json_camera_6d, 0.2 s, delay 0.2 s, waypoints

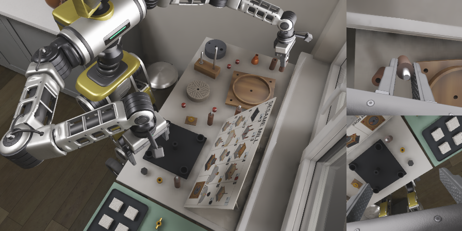R -70 95 791, 4 53 85, -76 57 -32, 110. L 502 -242 1224, 26 63 74, -55 72 -42, 23. Base. Camera 1033, -3 -53 -85
{"right": {"position": [-0.070, 0.095, 0.791], "rotation": [0.653, 0.627, -0.425, -0.756, 0.568, -0.324], "gripper": 0.110}, "left": {"position": [0.502, -0.242, 1.224], "rotation": [0.796, 0.297, -0.528, -0.549, 0.721, -0.423], "gripper": 0.023}, "base": [0.000, 0.000, 0.000]}

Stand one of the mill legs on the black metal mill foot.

{"right": {"position": [-0.069, 0.095, 0.791], "rotation": [0.653, 0.626, -0.426, -0.756, 0.568, -0.324], "gripper": 0.110}, "left": {"position": [0.418, -0.216, 1.201], "rotation": [0.685, 0.420, -0.596, -0.697, 0.618, -0.365], "gripper": 0.001}, "base": [0.000, 0.000, 0.000]}
